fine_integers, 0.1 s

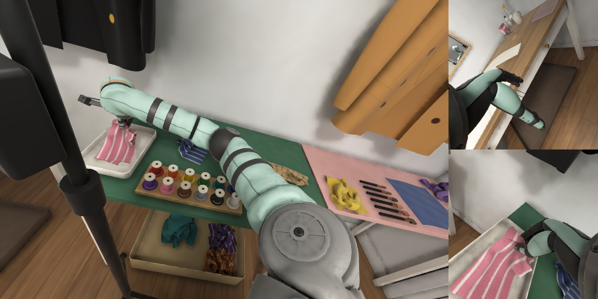R 710 -336 91, 18 12 -98, 56 -83 0, 0, tips 15 38 103, 18 51 104, 4 47 106. L 666 220 168, 0 0 -100, -99 -16 0, 81, tips 13 10 103, 18 -89 104, 3 -89 105. Base. Head -55 30. Camera 211 -75 501, 31 -71 -63, -78 -57 26
71025,-33647,9118,-29242,-9029,-3191,0,1456,3801,10328,1780,5129,10395,428,4710,10588,66627,22047,16798,23925,-20314,9,8060,1270,1031,10332,1783,-8900,10427,341,-8949,10526,0,0,0,-9609,5225

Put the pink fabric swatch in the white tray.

71572,-34240,8224,-29327,-8916,-3057,0,1504,5619,9414,1749,4239,10098,418,3848,10130,66636,22069,16782,23928,-20316,1,8060,1269,1031,10332,1783,-8900,10427,341,-8949,10526,-8,7,3,-9606,5226
